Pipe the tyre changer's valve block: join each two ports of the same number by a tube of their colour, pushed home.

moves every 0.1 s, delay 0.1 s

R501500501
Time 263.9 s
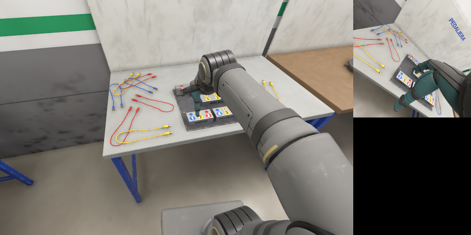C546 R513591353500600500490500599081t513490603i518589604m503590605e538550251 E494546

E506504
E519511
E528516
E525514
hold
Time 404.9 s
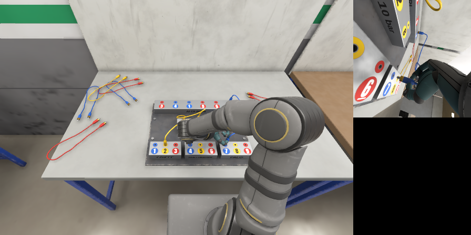C550 R552642338572560465550491586004t515526591i515547592m506538553e544556294 E500550

R501501501499500500500
R501503501498500500500
R502504502497500501500
R502505502
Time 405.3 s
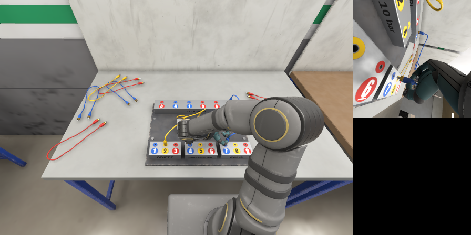C550 R552642339572560464550492586004t515526591i515547592m506538553e545556294 E500550

R501505501
R501505500
R500505500
R500505500
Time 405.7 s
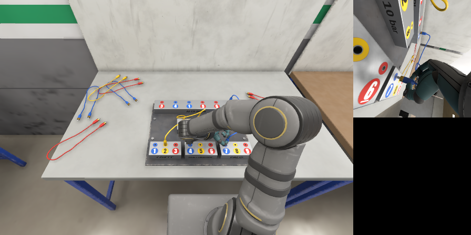C550 R552644339571560463550493586004t515526591i515547592m506538553e545557296 E500550

R500505500
R500504500
R501504500t501507497
Rt501508497i501492496
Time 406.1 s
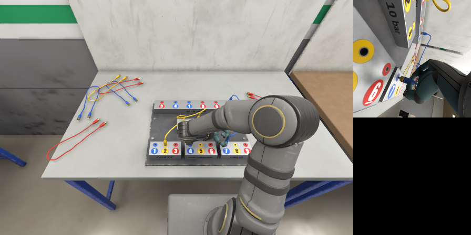C550 R552645339571560463550493586004t514526591i515547592m506538553e545558297 E500550

Rt502509496i502491495
Rt502510495i502490494
Rt502511495i502489493
R501501499t502512495i501488493
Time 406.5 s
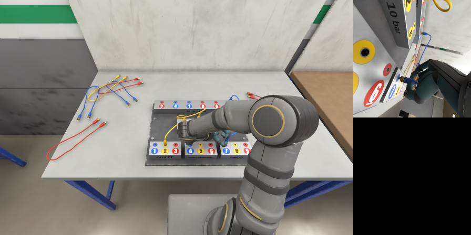C550 R552645339571560463550493586003t514526590i517547592m506538553e545558297 E500550

hold
hold
R500501499500500504500i501488493
R501501499501500509500
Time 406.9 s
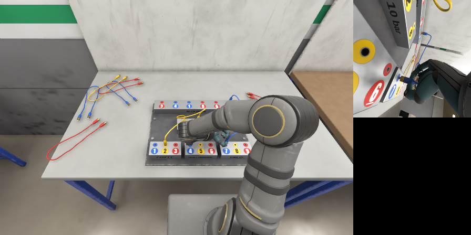C550 R552645339571560463550493586003t514527590i517546592m506538553e545558297 E500550

R501501499502500514500
R501500498503500517500
R501500499503500515500
hold
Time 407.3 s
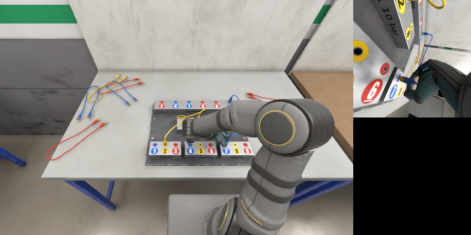C550 R552646339562570465551498586003t514526590i515547592m506538553e546555291 E500550

hold
hold
hold
hold
R499503499t503514493i503486491
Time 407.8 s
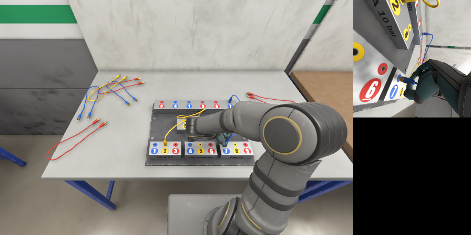C550 R552646339558574466551500586003t514526590i515547592m506538553e545553287 E500550

R498504499t503518490i504483488
R498506498i504482487
R497507498t503519490
Rt503518490
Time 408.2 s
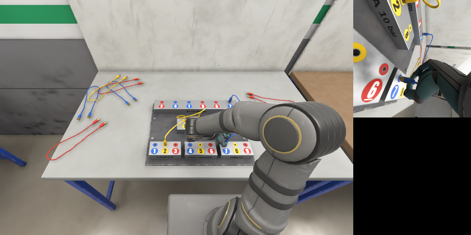C550 R552646339558574466551500586003t514527590i515547592m506538553e545553287 E500550

Rt503519489i505481486
Rt503518490
hold
hold
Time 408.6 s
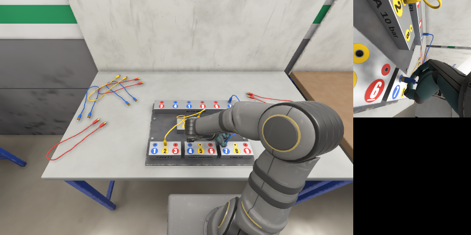C550 R551647338558574466551499586002t514528590i515548592m506538553e545553288 E500550

hold
hold
hold
hold
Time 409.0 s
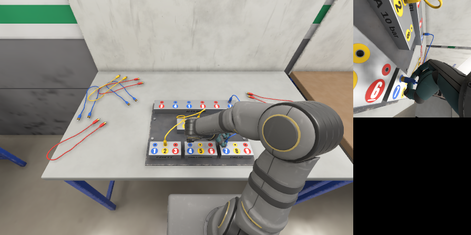C550 R551647338558574466551499586002t514528590i515548593m506538553e545553288 E500550

hold
hold
R499504498t504525483i506475478
R499506498t505527481i507473475
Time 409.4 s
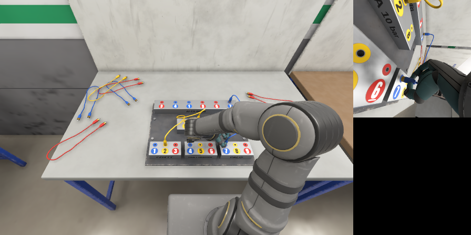C550 R551647338558574466551499586002t514528590i515548593m506538553e545553288 E500550

R499508498
R499510497t505527480i507472474
hold
Ri508471474
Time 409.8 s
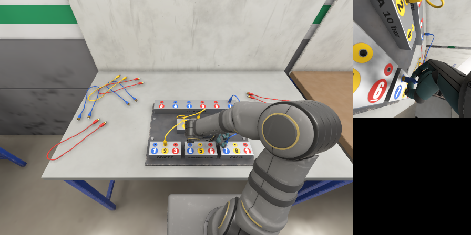C550 R551648338558574466551499586001t513530589i515549593m506538553e545554289 E500550

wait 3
R500503500
R501499500499500500500t506524483i507472476
R501498501t505518491i506478483m500500502
Rt502503498i501495494m500500505
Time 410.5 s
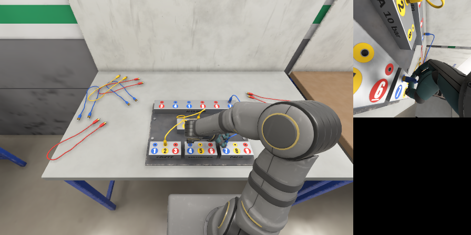C550 R551648338558574466551499586001t513530589i515550593m506538553e545554289 E500550

Rt500490501i499510498m500498507
R500500500500500500500t500488501i499512499m500499507
Rt500486502i499513500m499500508
Rt500493500i499507500m499501507
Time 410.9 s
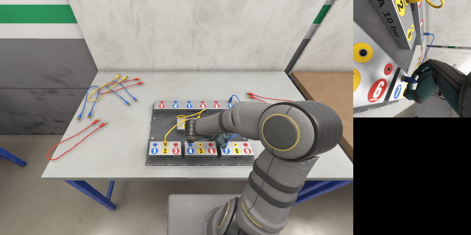C550 R551648338558574466551499586013t514521590i514558591m506536559e545553289 E500550

Rt500498500i500501500m499501506
Rt500501500
R500498502m500502504
R497495503t500501500
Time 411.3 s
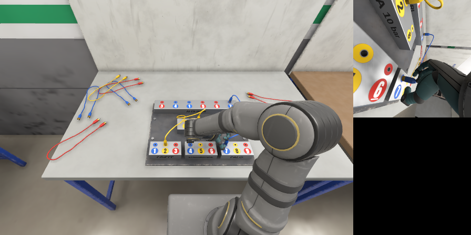C550 R551648338558574466551499586019t514517591i514561591m505536563e545553289 E500550

R491487507m500502502
R485477510
R480463513
R478451513m500500498
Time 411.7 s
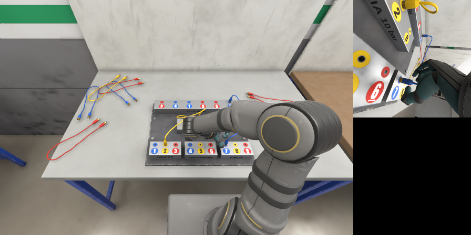C550 R549645340558574466551499586019t514518591i514561591m505538566e544553288 E500550

R480441512
R484437509
R489440506m500499498
R492448504
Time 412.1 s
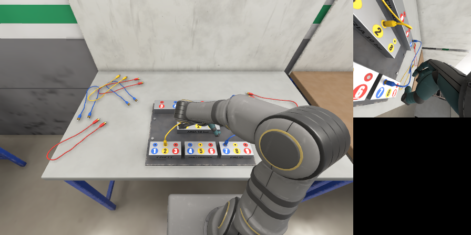C550 R543628343558574466551499586019t514518591i514561591m505538564e540550280 E500550

R496464503
hold
R500492501
hold
